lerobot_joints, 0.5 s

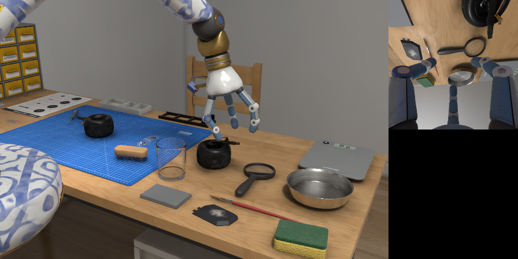R joints -29 47 -5 78 -14 47 23, 620 201 150, 23 -16 -96, 96 22 19, 77, tips 0 -45 147, 41 24 147, -40 23 147. Torso joints 538. Camera 304 -654 483, 23 91 -35, 97 -24 0
{"j1.pos": -28.8, "j2.pos": 47.5, "j3.pos": -5.0, "j4.pos": 78.0, "j5.pos": -14.5, "j6.pos": 47.5, "j7.pos": 23.0, "grip.pos": 54, "thumb_x.pos": 0.0, "thumb_y.pos": -45.5, "thumb_z.pos": 146.9, "index_x.pos": 41.0, "index_y.pos": 23.7, "index_z.pos": 146.8, "middle_x.pos": -40.0, "middle_y.pos": 23.3, "middle_z.pos": 146.6, "t1.pos": 538.2}

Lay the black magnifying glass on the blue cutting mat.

{"j1.pos": -22.5, "j2.pos": 59.9, "j3.pos": -5.5, "j4.pos": 63.9, "j5.pos": -1.3, "j6.pos": 53.6, "j7.pos": 39.9, "grip.pos": 41, "thumb_x.pos": 0.0, "thumb_y.pos": -36.0, "thumb_z.pos": 137.1, "index_x.pos": 32.2, "index_y.pos": 18.8, "index_z.pos": 138.2, "middle_x.pos": -32.0, "middle_y.pos": 18.5, "middle_z.pos": 138.0, "t1.pos": 538.2}
